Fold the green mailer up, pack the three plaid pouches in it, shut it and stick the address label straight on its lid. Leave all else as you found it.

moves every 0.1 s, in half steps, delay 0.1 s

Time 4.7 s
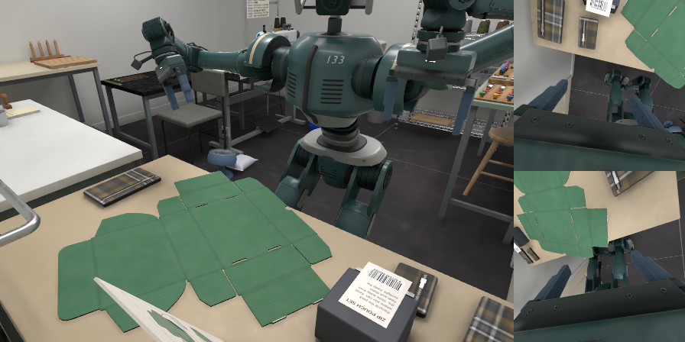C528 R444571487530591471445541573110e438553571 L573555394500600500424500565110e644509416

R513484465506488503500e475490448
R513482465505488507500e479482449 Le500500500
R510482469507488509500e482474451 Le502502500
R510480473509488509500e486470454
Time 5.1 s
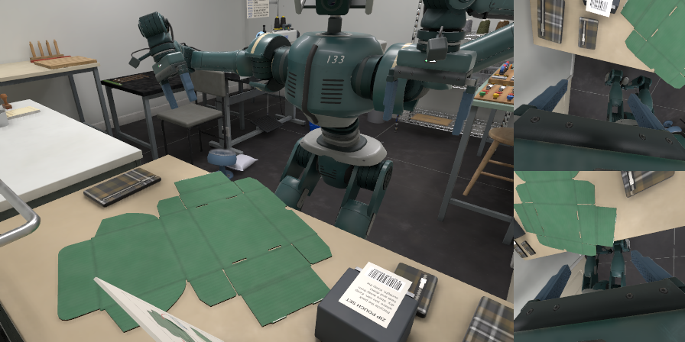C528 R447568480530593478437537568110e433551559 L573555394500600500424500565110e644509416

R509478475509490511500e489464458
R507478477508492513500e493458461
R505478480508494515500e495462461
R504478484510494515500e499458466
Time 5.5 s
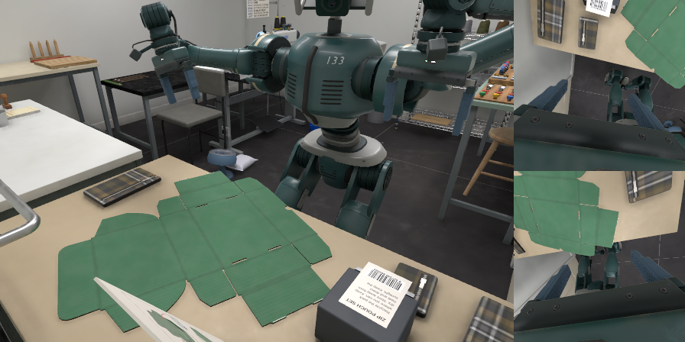C528 R449563474523596486429527565110e430543549 L573555394500600500424500565110e644510416

R502478488510496515500e502456472
R499478490508498515500e503460474
R499480492506498513500e505464478
R499482494506498513500e506466483
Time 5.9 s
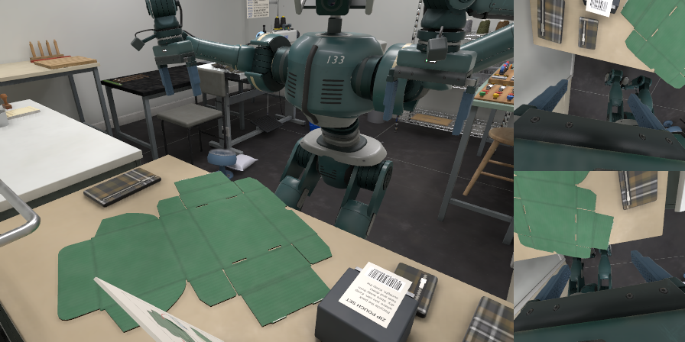C528 R449558471512599494425513565110e430534543 L573555394500600500424500565110e644509416

R497484496507500511500e508466487
R496486497505502511500e507472491
R498488498503500508500e507476493
R500492500503500506500
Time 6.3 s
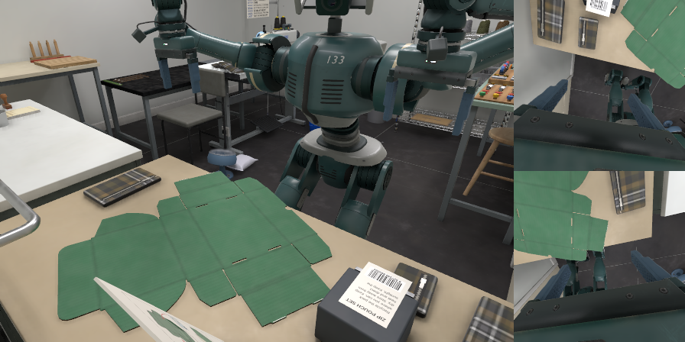C528 R449554470503600498424504565110e432527540 L573555394500600500424500565110e644510416

R498494500
R498496500502500502500
hold
hold
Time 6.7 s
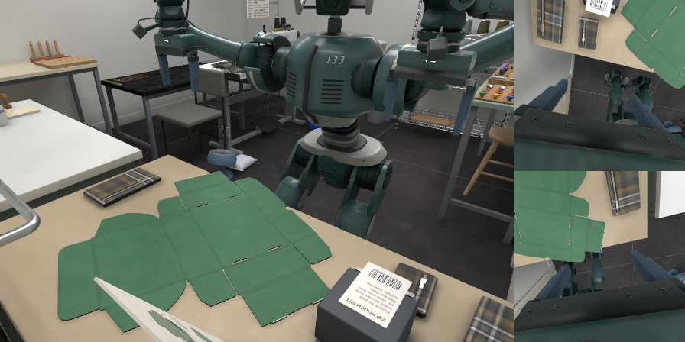C528 R448553470500600500424500565110e432525539 L573555394500600500424500565110e644510416

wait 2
L502500498
L504500497502498502500
L507500495501494504500
L509502493501492506500e514516504
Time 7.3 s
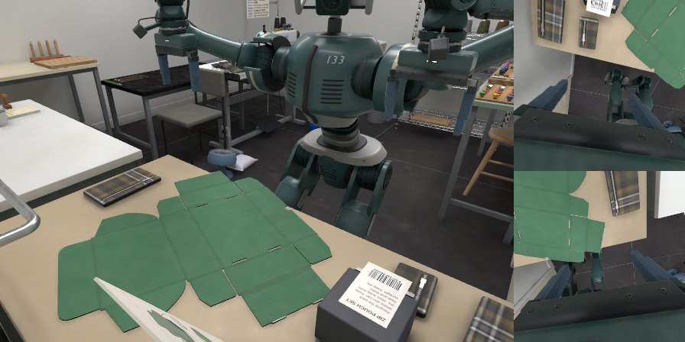C528 R448553470500600500424500565110e433525539 L574555394500600501424499565110e645510416

L511502493503492508500e518520504
L513502492505490509500e520526503
L513506490505488511500e520532501
L514508488507488511500e522538501
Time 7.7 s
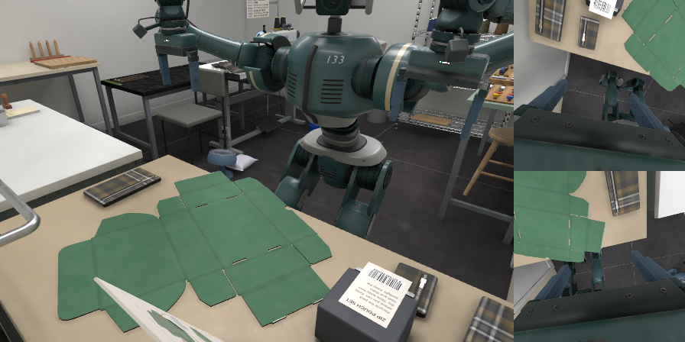C528 R448553470500600500424500565110e432524539 L576555393494600503420493560110e648515417

L511510489508488513500e520542499
L510512489510490513500e519548494
L505514491510490513500e515552490
L501516490510492513500e512556487
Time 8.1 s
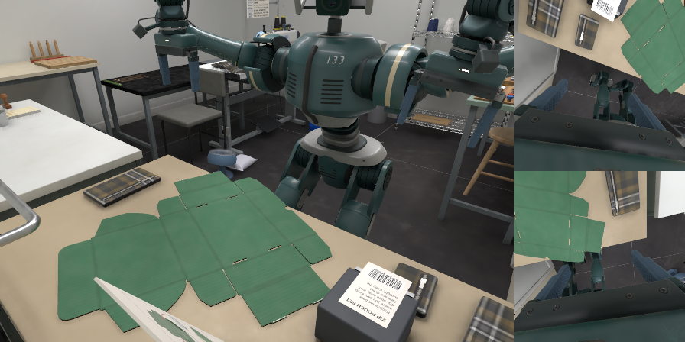C528 R448553470500600500424500565110e433525539 L579557390483598508417481552110e653525416

L493518491510494513500e504556482
L487518492512496514500e497556477
L480518495513498512500e490554472
L472518496511502510500e482554465
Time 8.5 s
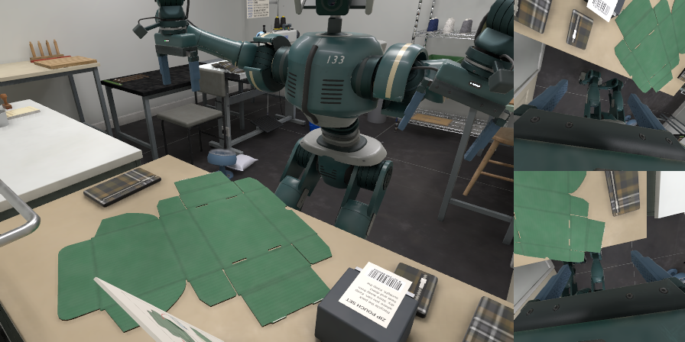C528 R448553470500600500424500565110e432525539 L577561388472595515417468545110e654537412

L464516499511504510500e473548460
L458512500509506507500e465542459
Re500500500 L455508502508508503500e459532458
L449504505506510501500e454522454
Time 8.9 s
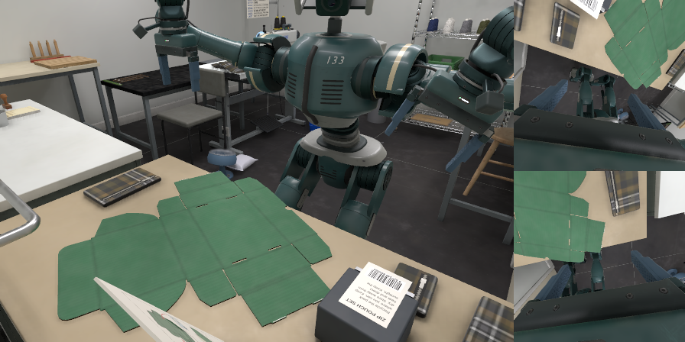C528 R448553470500600500424500565110e433525539 L570564388466591524421459545110e649548404

Re500500500 L447498507502512498500e449510457
L447498507499512496500e447500459
Re502496502 L450492510497512494500e446490463
Re502500502 L452490510495512491500e446480467
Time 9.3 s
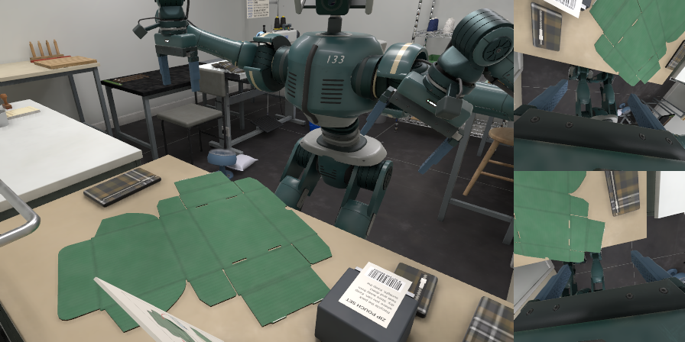C528 R448553470500600500424500565110e432524539 L558564389470591528424459550110e637551395

L456486510491510491500e447472473
L459486509489510489500e447468475
L463484507487508488500e448464479
L469484508485506488500e455458486
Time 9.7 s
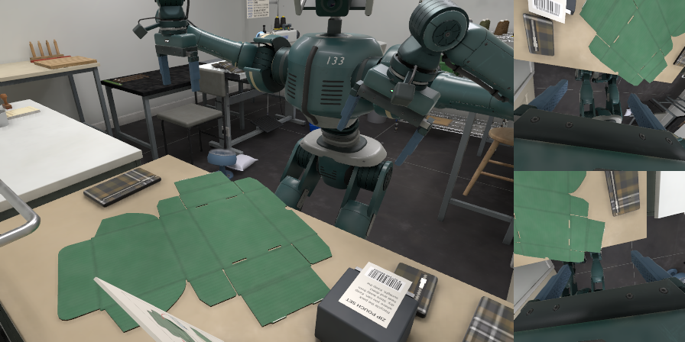C528 R448553470500600500424500565110e433524539 L549561391479595525426468559110e625545388

R500502500 L475484507483504488500e463452493
L477482503483502488500e466456496
L482482502485502488500e468458498
L486484500485502488500e473456503
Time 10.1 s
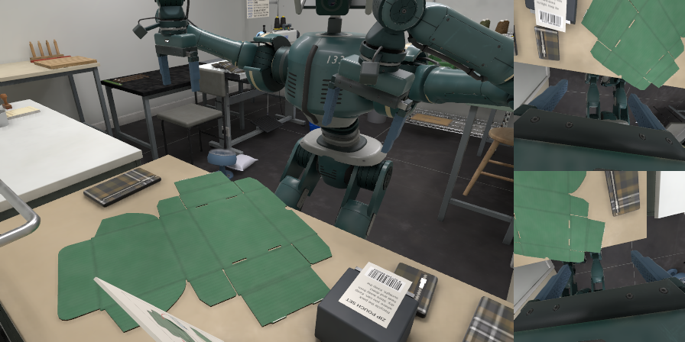C528 R448553470500600500424500565110e433524539 L543558392490598514425483564110e617535386

L490484501487500490500e479464503
L492486499489498492500e483472504
L494490497491498495500e487476504
L496492499493500495500e491480505
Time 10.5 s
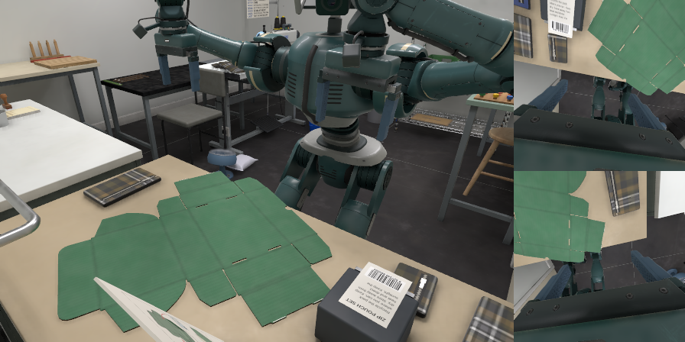C528 R448553470500600500424500565110e433524539 L540554392497600505424495565110e611527386

L498492500494500497500e494486503
L498496500e496492501
L500498500498500500500
L500500500
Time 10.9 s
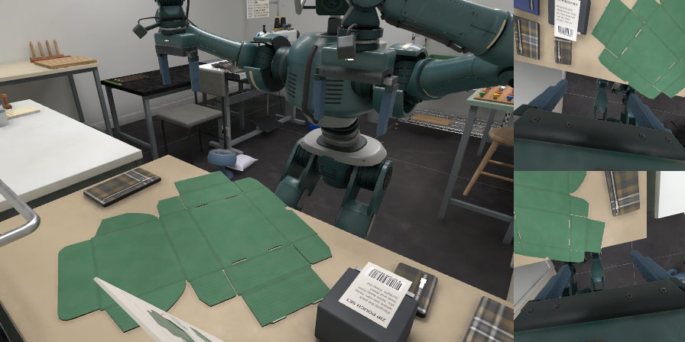C528 R448553470500600500424500565110e433524539 L540553392500600500424500565110e610524387

hold
hold
R500502500 L500504500
R500514500e500514500 L500514500e500514500
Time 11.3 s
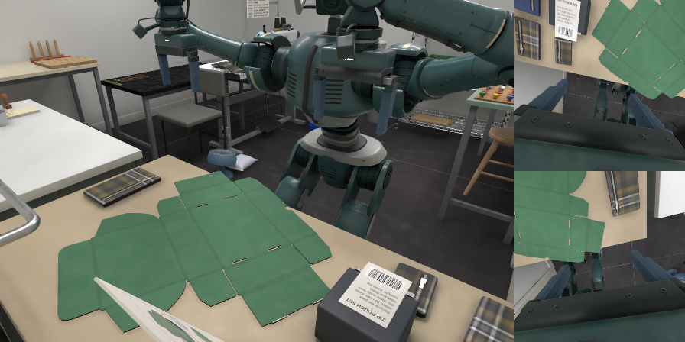C528 R448553470500600500424500565110e433524539 L540553392500600500424500565110e610524387

R500530500e500532500 L500530500e500530500
R500540500e500542500 L500540500e500540500
R500542500e500542500 L500542500e500542500
R500534500e500538500 L500536500e500538500
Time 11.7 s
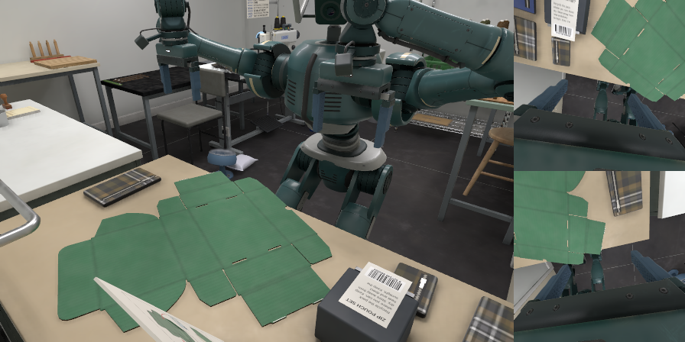C528 R448560470500600500424500565110e433530539 L540560392500600500424500565110e610530387

R500518500e500522500 L500520500e500522500
hold
hold
hold
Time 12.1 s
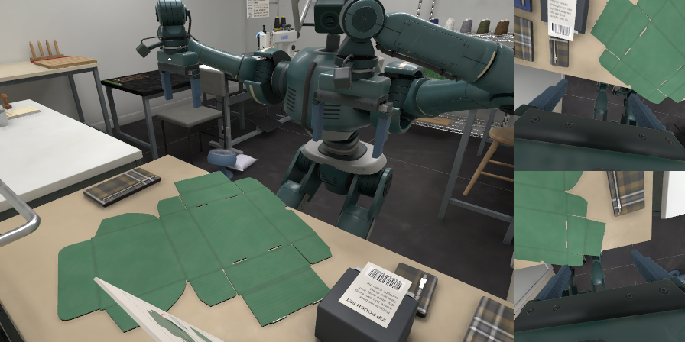C528 R448563470500600500424500565110e433535539 L540564392500600500424500565110e610535387

hold
R502504498500500500460 L498504500500500500460
R508518489498504500460 L486516500502504500460
R515534476498508498460 L468534500502508500460
R525552465498512498460 L452552498502512502460
